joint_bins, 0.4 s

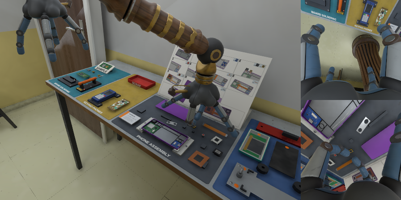R joints -47 61 122 93 -55 -64 -44, 567 -290 28, 0 0 -100, 95 -32 0, 17, tips 0 -18 162, 146 0 158, 0 18 163, -146 0 157. L joints 72 38 -90 123 43 -116 168, 523 268 269, 0 0 -100, 61 -79 0, 195, tips 0 110 179, 110 0 179, 0 -110 179, -110 0 179. Torso joints 577. Camera -20 -267 469, 82 23 -53, 29 -96 3

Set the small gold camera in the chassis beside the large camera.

131 122 129 117 129 133 134 22 128 128 128 128 128 128 128 128 128 128 128 128 128 128 128 128 128 128 128 255 128 128 128 128 128 128 128 128 128 128 128 128 128
